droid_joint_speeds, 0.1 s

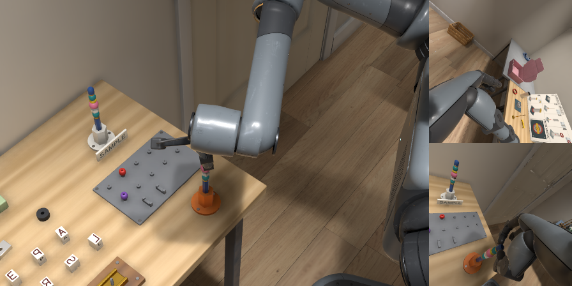R joints 104 30 -85 109 99 -113 171, 461 18 156, 0 0 -100, 26 -97 0, 4, tips 16 31 107, 25 58 109, 6 45 64, -14 43 57. L joints -33 27 98 137 -97 88 -85, 245 505 342, 95 -18 -26, -7 -92 39, 96, tips 17 13 122, 29 -106 123, 6 -107 125, -18 -107 121. Torso joints 531. Base. Camera 227 724 1099, 19 -60 -77, -95 -30 0

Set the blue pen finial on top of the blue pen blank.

[0.62, 0.43, -0.63, 0.79, -0.55, 0.99, -1.32, 0.92, 0.000, -0.020, 0.005, 0.001, 0.015, -0.001, 0.000, 0.000, 0.000, 0.000, 0.000, 0.000, 0.00, -0.02, 0.02, 0.01, 0.02, 0.00, -0.01, 0.00, 0.000, 0.000, 0.000, 0.000, 0.000, 0.000, 0.000, 0.000, 0.000, 0.000, 0.000, 0.000, 0.003, 0.000, 0.000, 0.00]
